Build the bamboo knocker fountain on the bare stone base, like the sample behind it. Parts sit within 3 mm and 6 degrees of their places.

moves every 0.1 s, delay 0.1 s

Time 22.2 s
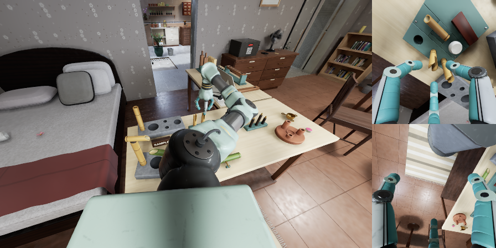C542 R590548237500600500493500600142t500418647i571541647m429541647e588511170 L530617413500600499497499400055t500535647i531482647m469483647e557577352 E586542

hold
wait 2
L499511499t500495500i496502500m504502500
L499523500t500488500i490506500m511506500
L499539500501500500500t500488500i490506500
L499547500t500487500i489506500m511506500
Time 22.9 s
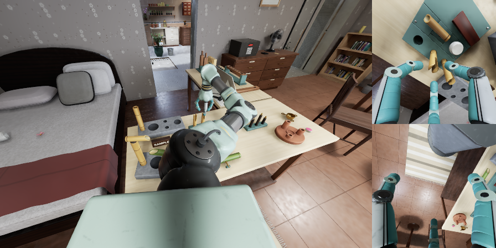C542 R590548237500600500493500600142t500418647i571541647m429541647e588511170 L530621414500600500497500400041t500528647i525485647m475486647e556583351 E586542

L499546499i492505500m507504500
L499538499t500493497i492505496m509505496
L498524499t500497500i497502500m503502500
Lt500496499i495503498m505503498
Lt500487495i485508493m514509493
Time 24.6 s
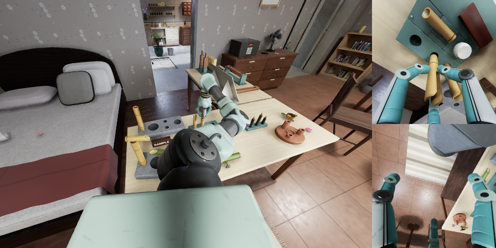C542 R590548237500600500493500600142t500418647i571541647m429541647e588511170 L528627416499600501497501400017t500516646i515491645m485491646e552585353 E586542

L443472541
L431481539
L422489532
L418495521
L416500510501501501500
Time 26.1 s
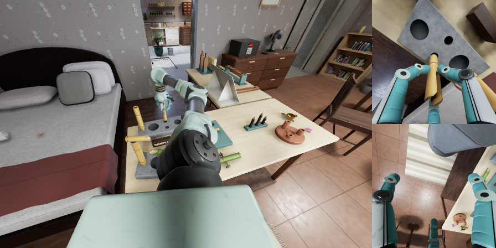C542 R590548237500600500493500600142t500418647i571541647m429541647e588511170 L463626424499600500496500400017t500516646i515491645m485491646e511572372 E586542

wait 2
L499501499
L499503498500499501500
L499505498501498501500
L499506498
L498506498501498500500
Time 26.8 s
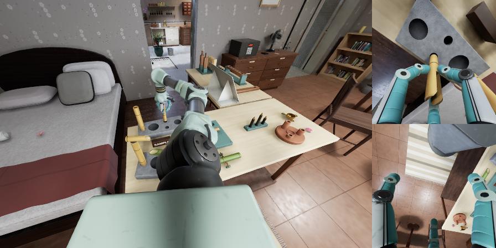C542 R590548237500600500493500600142t500418647i571541647m429541647e588511170 L463627423498600501497501400017t500516646i515491645m485491646e512573372 E586542

L498507498
L498507499
L499507499
L499507499
L499508499
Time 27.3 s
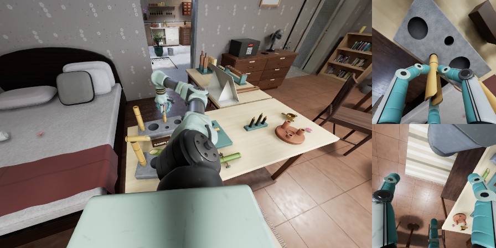C542 R590548237500600500493500600142t500418647i571541647m429541647e588511170 L462630423498600501498501400017t500516646i515491645m485491646e512573372 E586542

L499508499
L499508499
L499507499
L499507499
L499507499
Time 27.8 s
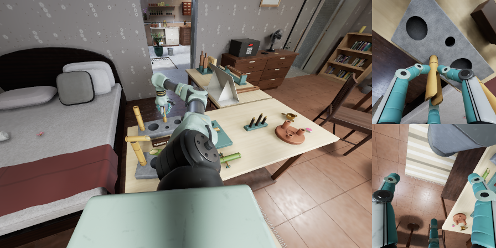C542 R590548237500600500493500600142t500418647i571541647m429541647e588511170 L462633423498600501498501400017t500516646i515491645m485491646e512574372 E586542

L499508499
L499508499
L499507499
L499506499
hold
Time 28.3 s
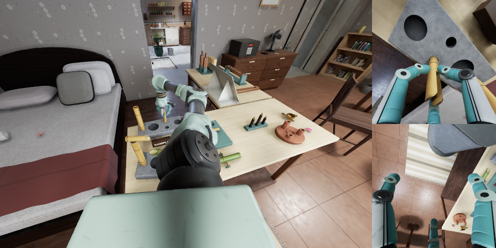C542 R590548237500600500493500600142t500418647i571541647m429541647e588511170 L462635423498600501498501400017t500516646i515491645m485491646e512575372 E586542

L499500499
hold
hold
hold
hold
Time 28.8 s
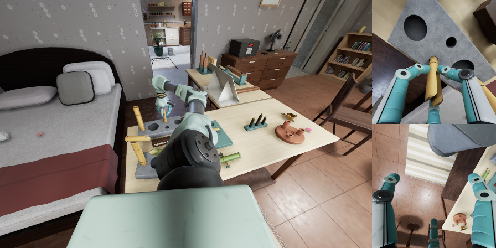C542 R590548237500600500493500600142t500418647i571541647m429541647e588511170 L462635423498600501498501400017t500516646i515491645m485491646e512575372 E586542

hold
L499501499t500489495i488508494m513509493
Lt500499500i499501500m501501500
Lt500501500i501499500m499499500
Lt500502500i502499500m498499500
Lt500503499i503498499m497499499
hold
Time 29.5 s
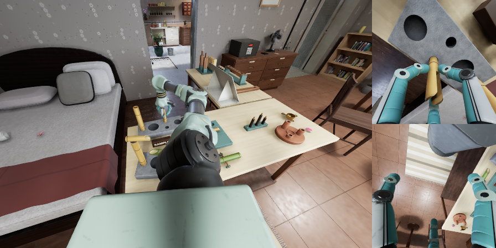C542 R590548237500600500493500600142t500418647i571541647m429541647e588511170 L462635423498600501498501400023t500519646i517490646m483490646e512575372 E586542

Lm498499500
Lt500502501i501500501
Lt500502501i501500501m499499501
Lt500502501i501499501m499499501
hold
Lt500501500
Lm499500500
hold
L499499499t500503500i503498500m497498500
L500492499t500512500i510494500m490494500
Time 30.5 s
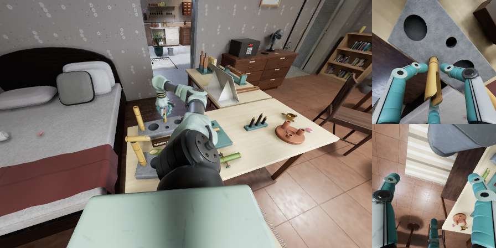C542 R590548237500600500493500600142t500418647i571541647m429541647e588511170 L462635423498600501498501400031t500524647i520488646m479488647e512575372 E586542

L500481499t500512500i511494500m489494500
L500466499t500509500
L500452498
L503445497
L509443496
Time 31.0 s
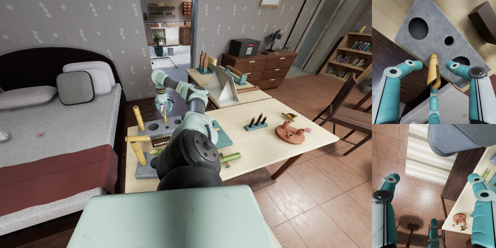C542 R590548237500600500493500600142t500418647i571541647m429541647e588511170 L463621423497600501498501400055t500536647i531482646m469482647e513571372 E586542

L522450493
L538460489
L554474485499501499500
L565486482
L572497480e563500480
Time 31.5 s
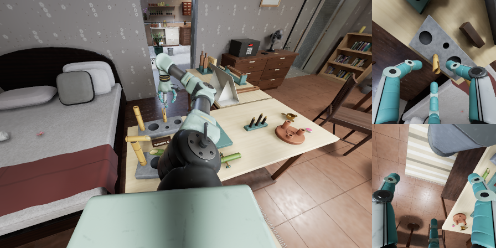C542 R590548237500600500493500600142t500418647i571541647m429541647e589511170 L478606419498600501498501400056t500536647i531482646m469482647e526569370 E586542

L574504480e564500476
L573510480500501498500e560506472
L570514480e553510471
L561519482
L550522485499500499500
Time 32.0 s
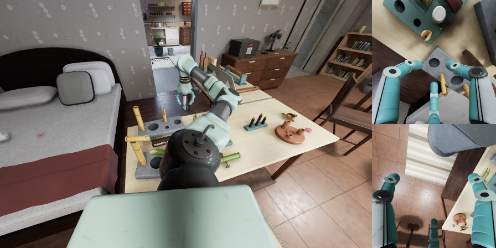C542 R590548237500600500493500600142t500418647i571541647m429541647e588511170 L507609412499600501497501400056t500536647i531482646m469482647e549573359 E586542

L533523490
L518522494
L507516496
L501510498
hold
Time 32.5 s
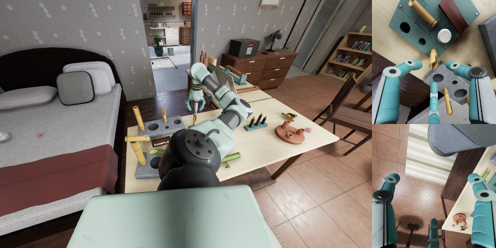C542 R590548237500600500493500600142t500418647i571541647m429541647e588511170 L516617409499600500497500400056t500536647i531482646m469482647e554580354 E586542

hold
hold
L499511499t500497500i497502500m503502500
L499524499t500488500i490506500m511506500
L499539499t500488500
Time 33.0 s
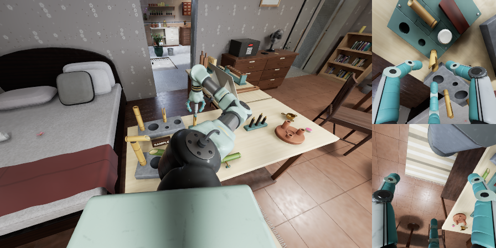C542 R590548237500600500493500600142t500418647i571541647m429541647e588511170 L516621409499600500497500400043t500529647i526485647m474485647e553582354 E586542

L499547499t500488500i490506500m511506500
L499546499t500489500i490506500m511506500
L499539498t500497499i496502499m505503498
L499524498t500489495i486508493m515508492
L499513498t500497499i496502499m504502498
